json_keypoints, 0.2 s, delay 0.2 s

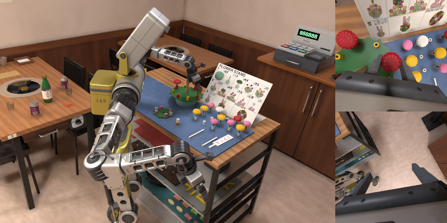R 363 -486 219, 37 21 -91, 49 -87 0, 110. L 438 472 160, 41 15 -90, 31 -95 -1, 48. Base. Camera 221 -1285 1000, 1 86 -51, 100 3 7
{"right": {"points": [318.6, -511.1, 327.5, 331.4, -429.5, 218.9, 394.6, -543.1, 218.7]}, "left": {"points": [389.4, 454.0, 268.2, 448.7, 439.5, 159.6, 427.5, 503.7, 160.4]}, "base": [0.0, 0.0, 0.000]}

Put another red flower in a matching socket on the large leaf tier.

{"left": {"points": [389.5, 454.0, 251.2, 447.2, 444.1, 142.6, 429.1, 499.0, 143.3]}}
